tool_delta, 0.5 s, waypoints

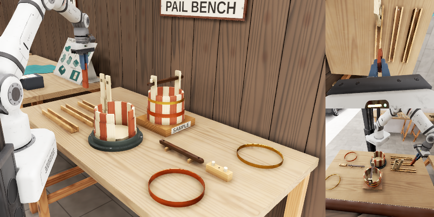R -394 311 1441, 0 100 1, -61 1 -79, 9. Base. Camera 547, 0 35 94, 100 -1 0

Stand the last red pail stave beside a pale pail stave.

R680575467499500453491 B500500500
